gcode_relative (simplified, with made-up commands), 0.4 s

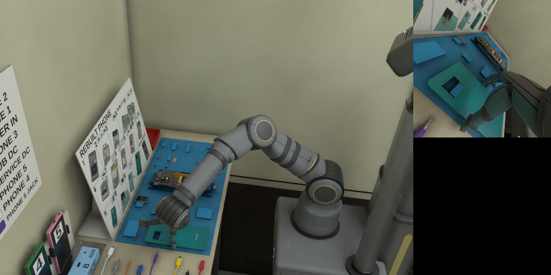R 455 159 18, 0 -1 -100, -1 -100 1, 81, tips 13 -10 103, 17 89 104, 3 89 105. Base. Camera 265 979 928, 12 -81 -57, -99 -16 3

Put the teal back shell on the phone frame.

G91 G1 X0.4 Y-0.1 Z-5.0
